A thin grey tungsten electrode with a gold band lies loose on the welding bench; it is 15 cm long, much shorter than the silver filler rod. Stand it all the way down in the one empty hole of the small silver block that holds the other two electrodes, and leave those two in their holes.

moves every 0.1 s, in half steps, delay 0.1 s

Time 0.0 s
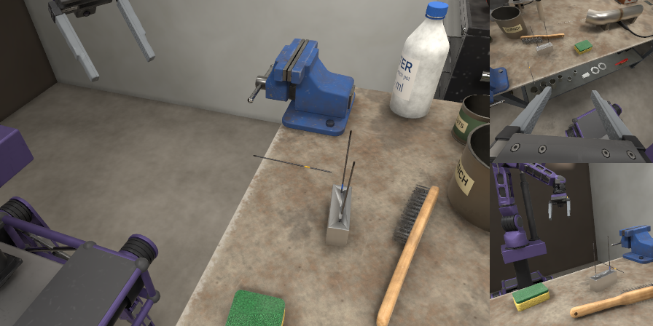C542 R451568380543572446423499436080e366479364

hold
R504504500500498500500e500500507
R510510504498496499500
R519518507499494497500
R531530510498490496500
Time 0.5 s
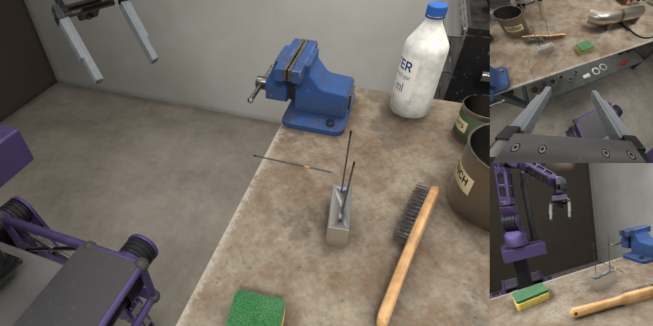C542 R453569380545571446424499435080e366479365

R545546511496484495500
R554558519497480493487
R560566525496478491500
R563572527496476491478e605550485
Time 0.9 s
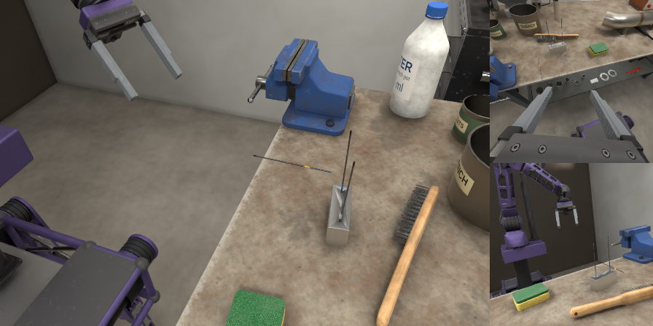C542 R463580383554568451433500426069e384483358

R562574529495474492500e598554489
R563574527495474492487e591558497
R564572525495474490500e580558500
R565570521496474491486e571560499
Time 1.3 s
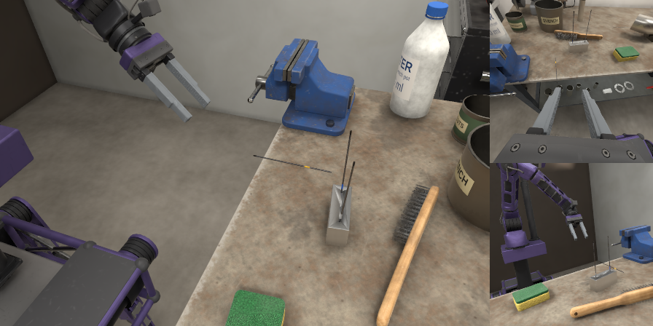C542 R477596389566563460448500415041e406495356

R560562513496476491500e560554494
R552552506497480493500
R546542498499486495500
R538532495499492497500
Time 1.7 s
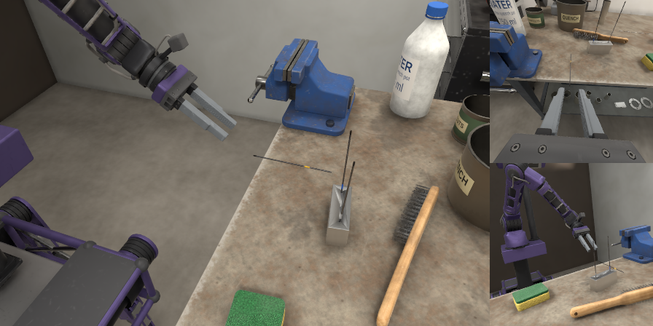C542 R489609392575558469462500407028e419507356

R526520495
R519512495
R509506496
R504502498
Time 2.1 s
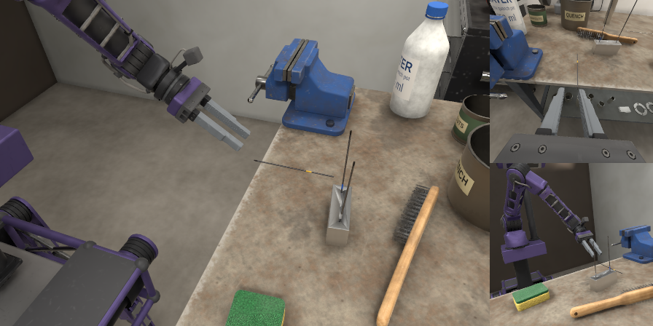C542 R494614391576558471464500407028e423512355

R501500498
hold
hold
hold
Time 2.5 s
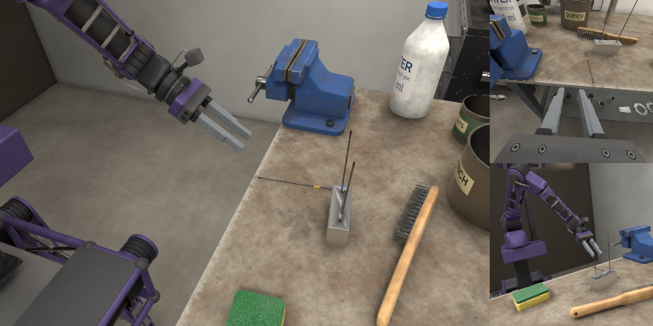C542 R495614391576558471464500407028e424512354

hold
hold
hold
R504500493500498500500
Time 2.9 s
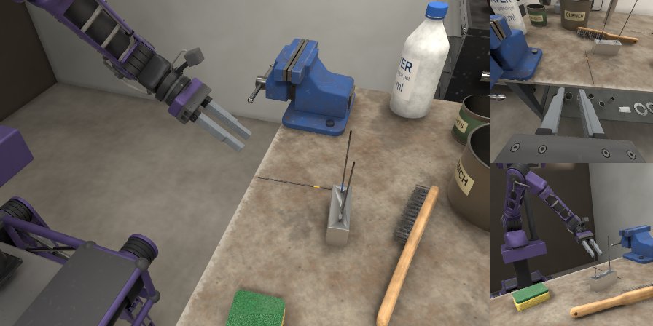C542 R494614391576558471464500407028e424512354

R509498482
R518494467500494500500
R525490455498492499496
R530488443499492497500
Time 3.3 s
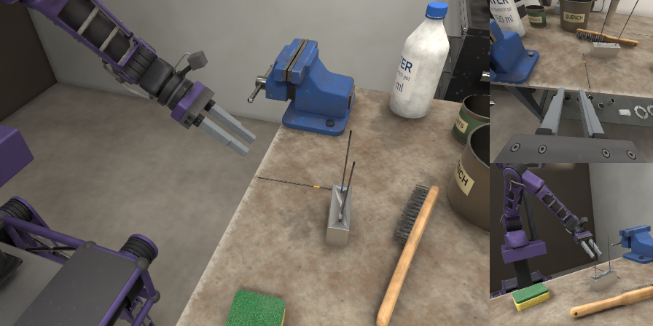C542 R497613385577558473467500406027e422511351

R531490442501490498500
R527500448500492500500
R519512460500494500500
R511518478
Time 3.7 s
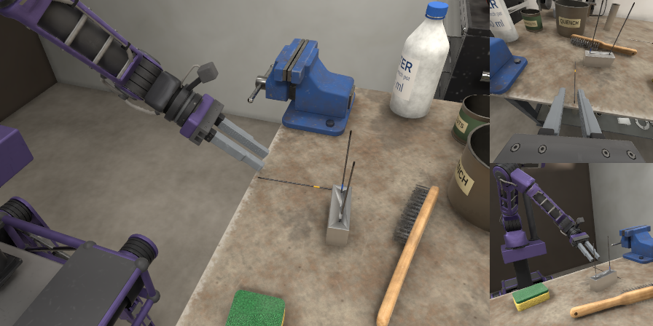C542 R503612374579557478473500404024e418509343

R505514491
R503508499
hold
hold
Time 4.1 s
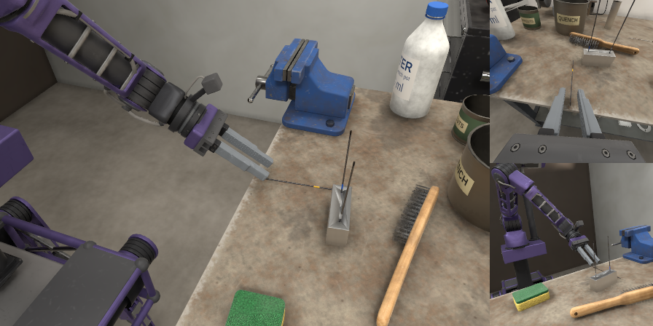C542 R504615372579557479474500404024e419512341

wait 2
R499502502
R499506502
R500510500
R498514499
R498514499
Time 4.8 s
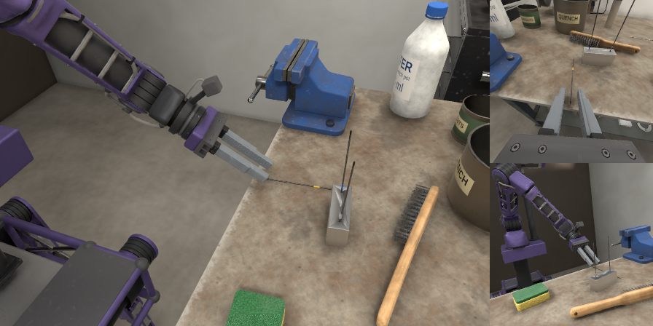C542 R504616372579557479474500404024e420512341

R500512500
R502510501
R500510500
hold
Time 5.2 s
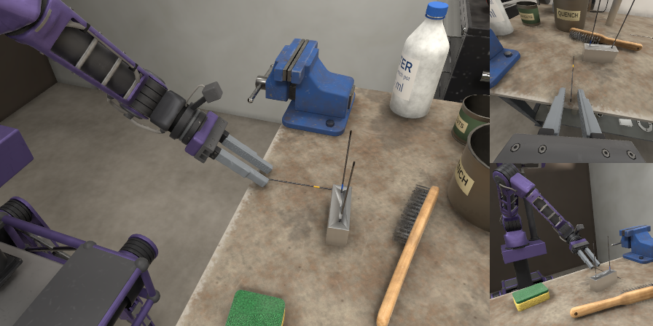C542 R504619372579557478474500404024e421514340

R500508500
R500508500501500503476
hold
hold
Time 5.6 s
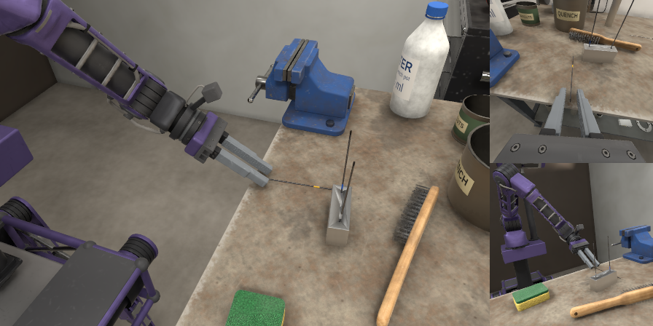C542 R504619372579557478473500404014e422515341

hold
hold
hold
R499502502
R499494502
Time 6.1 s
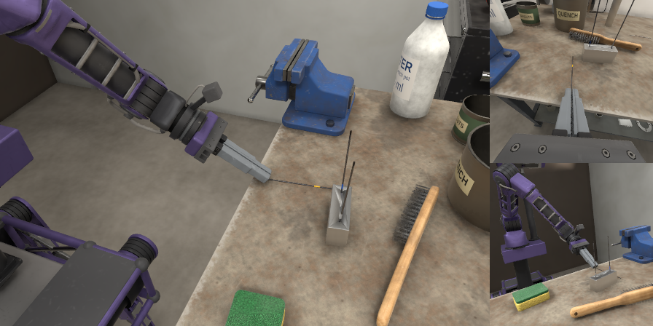C542 R504619372579557478473500404001e422515341

R499478502
R500464500
R500456500
R500454500
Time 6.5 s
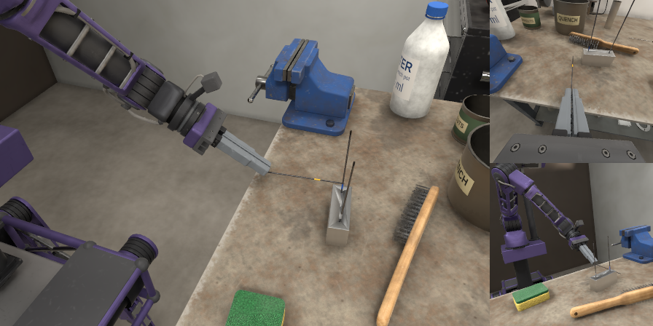C542 R504613372579557478474500404001e419511341

R500464500
R500478500
R501490498
hold
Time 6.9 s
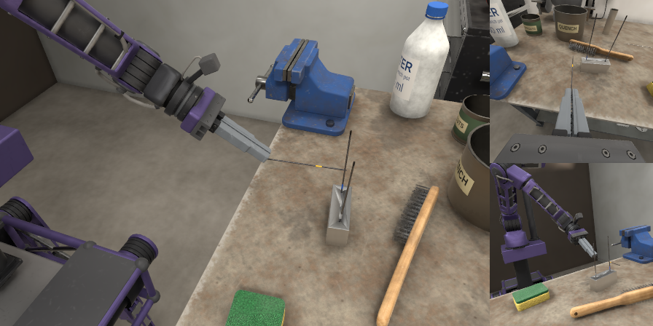C542 R504607372579558479474500404001e414505342

R500500500
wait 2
R500498500497498501500
R502496501495494501500
R503492499491490504500
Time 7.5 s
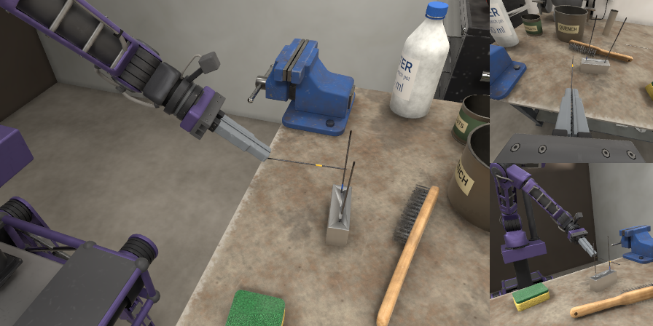C542 R504606372579558479475499403001e413505342

R502486497487486506500
R502482497482480510500
R503480499479476511500
R503480499478476513500
